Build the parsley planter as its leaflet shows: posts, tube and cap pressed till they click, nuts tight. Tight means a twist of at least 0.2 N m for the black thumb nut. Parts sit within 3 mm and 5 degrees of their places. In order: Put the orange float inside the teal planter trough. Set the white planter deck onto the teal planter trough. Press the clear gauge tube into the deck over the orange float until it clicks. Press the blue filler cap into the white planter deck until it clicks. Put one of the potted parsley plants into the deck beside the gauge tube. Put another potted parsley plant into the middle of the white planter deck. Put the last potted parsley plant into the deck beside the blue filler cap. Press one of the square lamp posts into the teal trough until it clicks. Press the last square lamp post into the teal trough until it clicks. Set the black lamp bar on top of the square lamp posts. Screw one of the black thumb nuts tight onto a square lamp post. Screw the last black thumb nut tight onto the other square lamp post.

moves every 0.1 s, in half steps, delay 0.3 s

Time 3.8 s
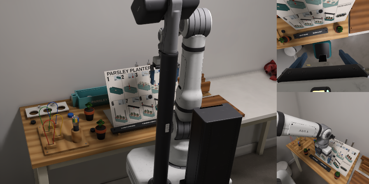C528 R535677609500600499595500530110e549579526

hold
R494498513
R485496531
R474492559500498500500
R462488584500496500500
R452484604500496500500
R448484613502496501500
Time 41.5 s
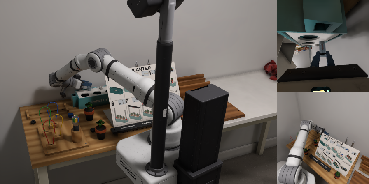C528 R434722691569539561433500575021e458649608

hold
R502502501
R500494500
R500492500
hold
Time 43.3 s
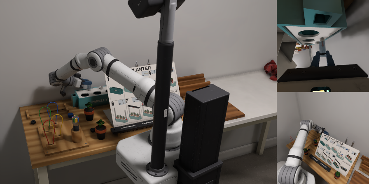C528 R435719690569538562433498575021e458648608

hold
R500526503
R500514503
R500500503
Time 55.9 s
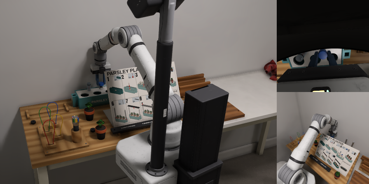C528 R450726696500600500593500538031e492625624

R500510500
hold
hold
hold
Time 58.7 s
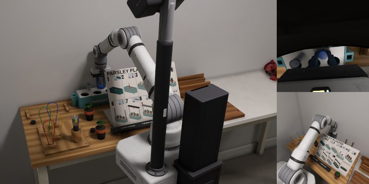C528 R450731696500600500593500538031e492627625

R501506498
R500504500
R500502500500500500516
hold
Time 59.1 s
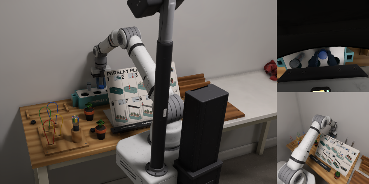C528 R451731697500600500593500538031e492627626

hold
hold
R500496500
R501478498
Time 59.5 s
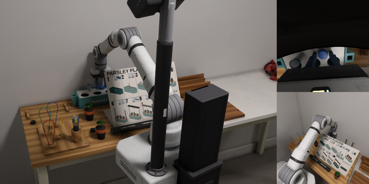C528 R450732697500600500593500538046e491627626

R500456497
R494428489
R484410478500500500527
R467416456
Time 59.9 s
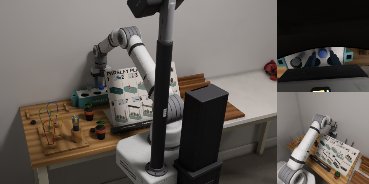C528 R451729696500600500593500538047e492626625

R451438434
R443464411
R446482395
R459500382
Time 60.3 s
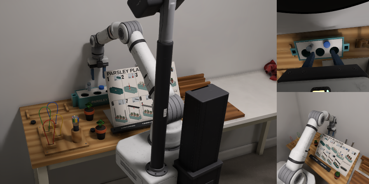C528 R446713690500600501593500538061e493618619

R471516377
R487530378
R498536380
R511540390
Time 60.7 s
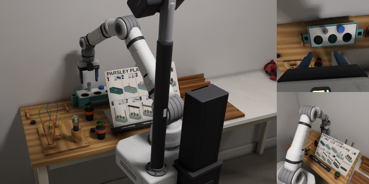C528 R436710668500600501593499538074e490608606

R515540407
R514532432
R510520458
R506510478
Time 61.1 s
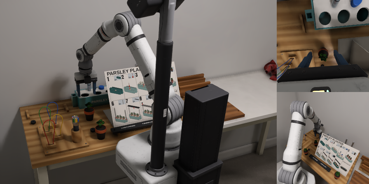C528 R436718644500600501593499538074e490601595

hold
hold
hold
hold
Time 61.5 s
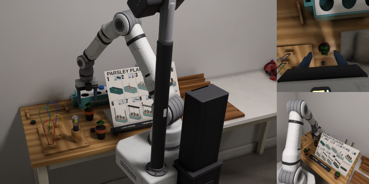C528 R438722636500600501593499538074e490599591

R504518501
R509540502
R507558504
R505560504
R503554500
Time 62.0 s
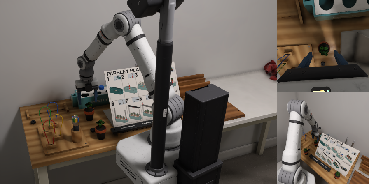C528 R439724636500600500593500538074e489599591

R501542498
R500524500
hold
R500500500
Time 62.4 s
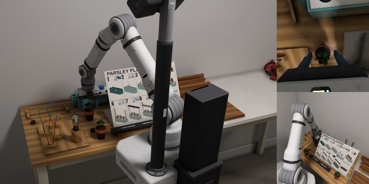C528 R440736636501600500593499538074e485605596

R500498500499498502460
R500500500499498502460
R500500500500500500460
hold
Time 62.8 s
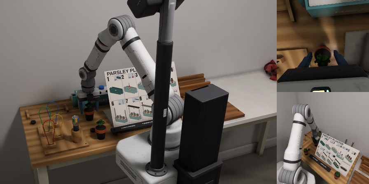C528 R440738636500600500593500538074e483606597

R500498500500500500460
R500498500500500500460
R500498500500500500490
R500500500500500500490
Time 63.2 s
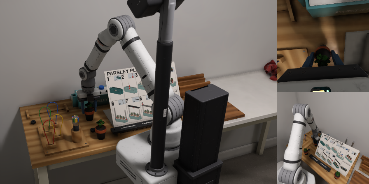C528 R440738636500600500592500538056e484606597

R500500500500500500490
hold
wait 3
R500480500
R502460501
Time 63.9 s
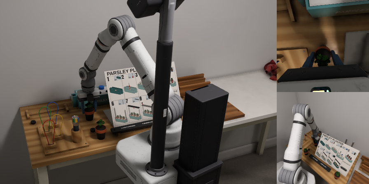C528 R440738636500600500592500538055e483606597

R499434510
R493420526
R485420554
R480432578
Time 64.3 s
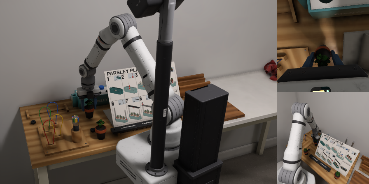C528 R440733637500600500592500538055e485604596

R474450597
R472462606
R472470606
R474476597
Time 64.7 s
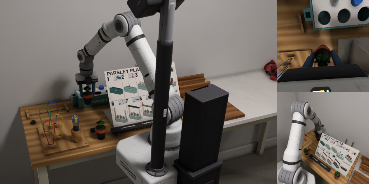C528 R436717649500600500592500539055e489602596

R479494577
R486514556
R491526532
R495528515
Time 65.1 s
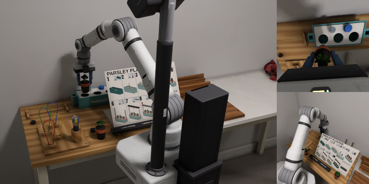C528 R430711670500600499592500538055e486611606

R500518503
hold
hold
hold
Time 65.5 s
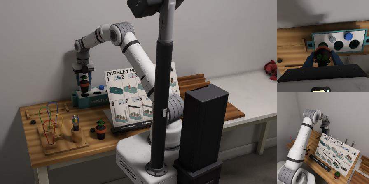C528 R428717676500600500592500539055e483618612

R500514497
R501532498
R501544498
R500546500
R500544500
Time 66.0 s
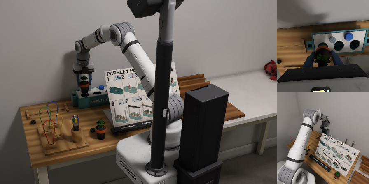C528 R429718676500600500592500538055e483618612

R500538500
R501530498
R501522498
R500510500
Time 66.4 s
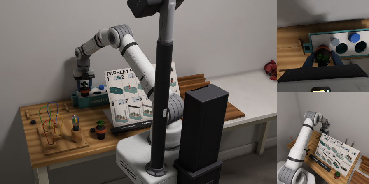C528 R429727676500600500592500538055e481622614

R500504500
hold
hold
R500500500500500500510
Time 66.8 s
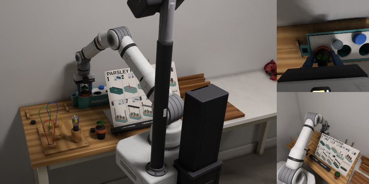C528 R429732676500600500592500538055e480624615

R500500500500500500509
hold
hold
R497490497
R498472499
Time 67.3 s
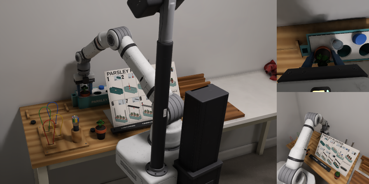C528 R429732676500600500592500539062e480624615

R500442497500502500500
R501416493500504500500
R497410479500508500510
R492422461500516500500
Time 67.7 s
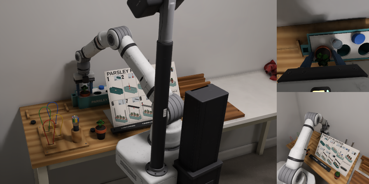C528 R429730676500600500592500539064e481623615

R490450436500528500500
R489478411500542500500
R496498391500552500500
R508506380499558502500
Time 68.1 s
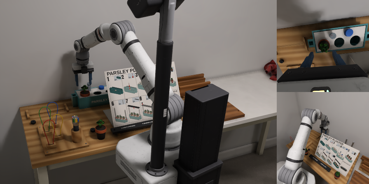C528 R428713672500600500595500532067e484614609

R524506378499562502500
R535504380497564500500
R544504382497564500500
R551506386497564500500
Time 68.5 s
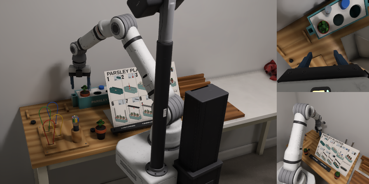C528 R427711651500600501600500498074e486604596

R559506389500564500500
R565506392500564500500
R565506395497562500500
R565506398497562500500
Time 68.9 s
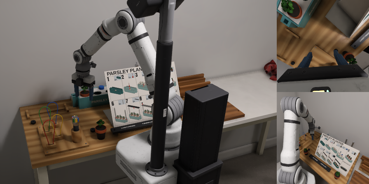C528 R436712626500600500588500453074e494593583

R559512408497556500500
R547526424500544500500
R529536451498528499500
R512538476498514499500
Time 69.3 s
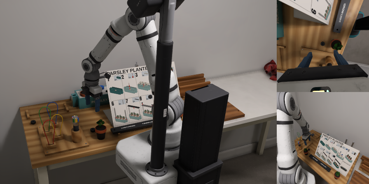C528 R450714604500600500559500419074e504586571

R505528494
hold
R500502500
hold
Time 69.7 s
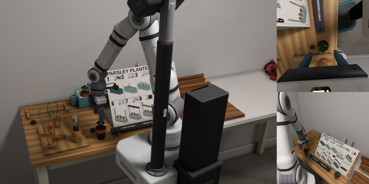C528 R457720593500600500539500408074e505585567

hold
hold
R506518502
R510540504
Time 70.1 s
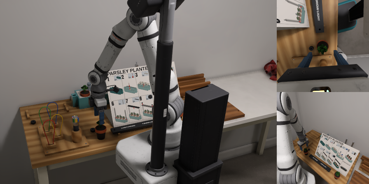C528 R457722593500600500539500408074e504586568

R509558505
R507562504
R504554501
R500542500
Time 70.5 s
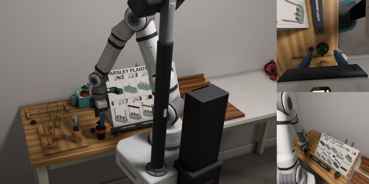C528 R458725593500600500539500408074e501587570

R500524500
R500508500
hold
R500498500500500500460
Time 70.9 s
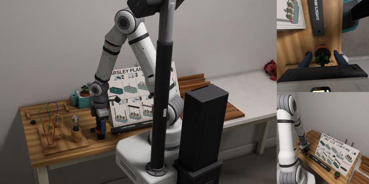C528 R459737593501600500539500408074e492592575

R500500500500500500460
R500500500500502500460
R500500500500502500460
R500498500500500500460
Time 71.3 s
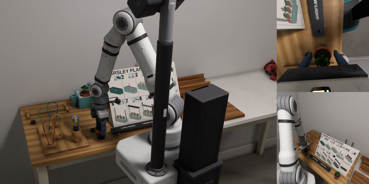C528 R459738593500600500539500408074e491593576

R500500500500498500490
R500500500500500500490
R500500500500500500490
hold
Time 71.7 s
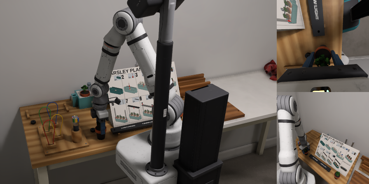C528 R459738593500600500538500408055e491593576

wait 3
R500480500
R499458504
R493440520
R485436542
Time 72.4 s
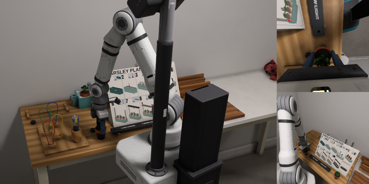C528 R459738593501600500538500408055e491593576

R471442573
R464450596
R461456606
R460456608
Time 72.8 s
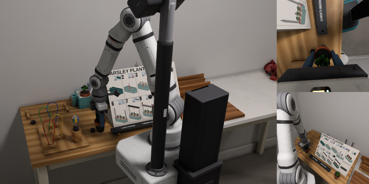C528 R458727598500600500539500408055e499588573

R460454608
R461454609
R465454610
R470454611
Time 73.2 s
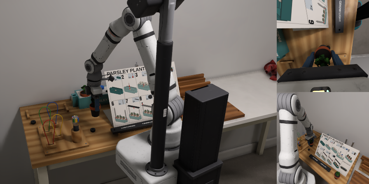C528 R449717619500600499538499408055e499590580

R478454614
R487454613
R498454615
R509456611
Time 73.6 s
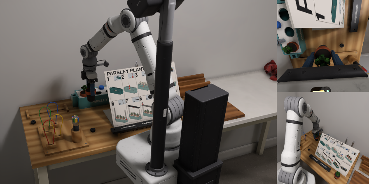C528 R442708642500600499538499408055e496595589

R520468602
R526484589
R526520570
R521554552
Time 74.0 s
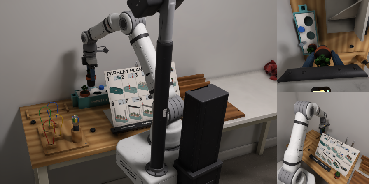C528 R441699665500600499539499408055e495601600

R512580532
R504584517
R502568504
R500544500
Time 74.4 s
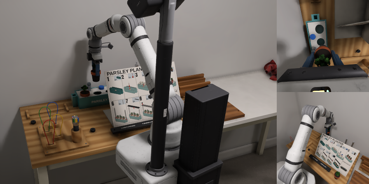C528 R445702681500600499539499408055e495608610

R500520500
hold
hold
hold
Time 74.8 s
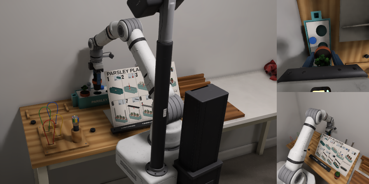C528 R446716683500600500538500408055e492614615

R501516498
R501532498
R500546500
R499546502
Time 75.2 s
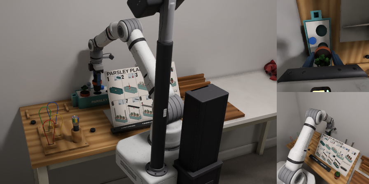C528 R446717683500600500538500408055e492614615

R498542499
R498538499
R500528500
R500522500
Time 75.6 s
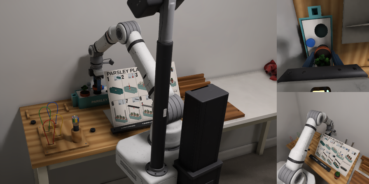C528 R446727683500600500538499408055e490618617

R501512498
hold
hold
R501504498500502500510
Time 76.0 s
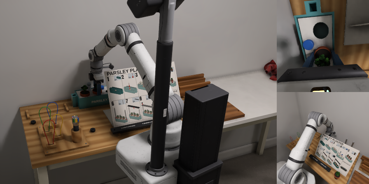C528 R446732683500600500538500408055e489621619

hold
hold
hold
hold
hold
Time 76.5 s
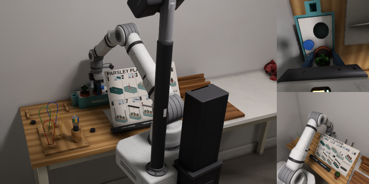C528 R446732683500600500538500407063e489621619

R501492496
R501472496
R501438498
R501408498
R501384498
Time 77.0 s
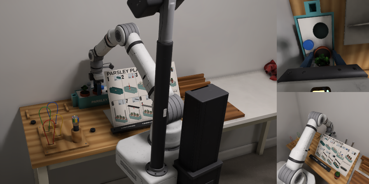C528 R446731683500600500538500407065e489621619

R501372498
R507370495
R516372487
R536384470500502500509
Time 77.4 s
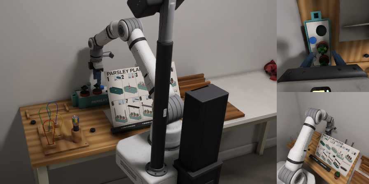C528 R446711683500600500538500407065e493613614

R559402453500504500500
R582428439500506500500
R596454429498508499500
R604476423498508499500
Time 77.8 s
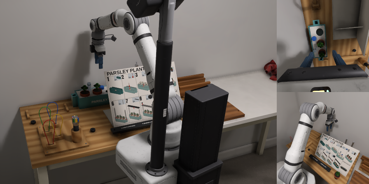C528 R451686679500600500537500407065e499603605

R606488423498508499500
R609498425498508499500
R613508428498508499500
R613520434500508500500
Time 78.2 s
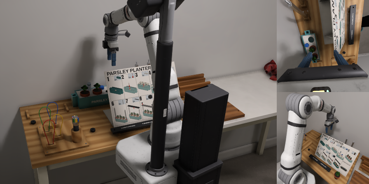C528 R471677664500600500532500405074e513589589

R615530441500508500500
R615542449498506499500
R615552456500506497500
R612562465500508497500
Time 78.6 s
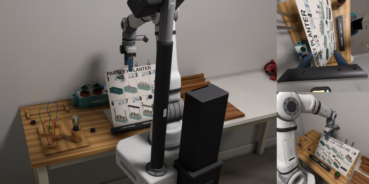C528 R494679650499600501526501404074e526582573

R611570472500508497500
R609578478498506499500
R606580481498506499500
R605582483500506497500
